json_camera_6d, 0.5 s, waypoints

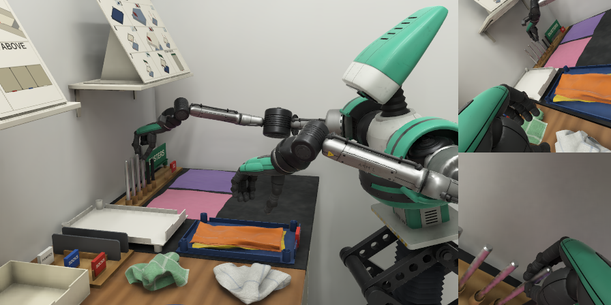R -298 11 1574, -21 93 32, -93 -29 23, 1, tips 15 37 124, 24 51 125, 6 56 125, -10 42 57, -22 42 52. L 64 104 983, -15 89 44, 62 43 -66, 41, tips 15 -19 124, 21 -75 125, 4 -75 125, -13 -75 122, -28 -77 110. Base. Camera 556, 0 -97 -25
{"right": {"position": [-0.298, 0.011, 1.574], "rotation": [-0.302, 0.247, -0.921, -0.930, -0.288, 0.228], "gripper": 0.001, "thumb": [0.015, 0.037, 0.124], "index": [0.024, 0.051, 0.125], "middle": [0.006, 0.056, 0.125], "ring": [-0.010, 0.042, 0.057], "little": [-0.022, 0.042, 0.052]}, "left": {"position": [0.064, 0.104, 0.983], "rotation": [0.773, -0.174, 0.610, 0.617, 0.429, -0.660], "gripper": 0.041, "thumb": [0.015, -0.019, 0.124], "index": [0.021, -0.075, 0.125], "middle": [0.004, -0.075, 0.125], "ring": [-0.013, -0.075, 0.122], "little": [-0.028, -0.077, 0.110]}, "base": [0.000, 0.000, 0.000]}

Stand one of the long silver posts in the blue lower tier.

{"right": {"position": [-0.299, -0.009, 1.569], "rotation": [-0.302, 0.248, -0.921, -0.930, -0.288, 0.228], "gripper": 0.000, "thumb": [0.017, 0.056, 0.117], "index": [0.021, 0.043, 0.121], "middle": [0.005, 0.045, 0.119], "ring": [-0.010, 0.043, 0.056], "little": [-0.022, 0.042, 0.051]}, "left": {"position": [0.064, 0.104, 0.983], "rotation": [0.773, -0.174, 0.610, 0.617, 0.429, -0.660], "gripper": 0.041, "thumb": [0.015, -0.019, 0.124], "index": [0.021, -0.074, 0.125], "middle": [0.004, -0.075, 0.125], "ring": [-0.013, -0.075, 0.122], "little": [-0.028, -0.077, 0.110]}, "base": [0.000, 0.000, 0.000]}
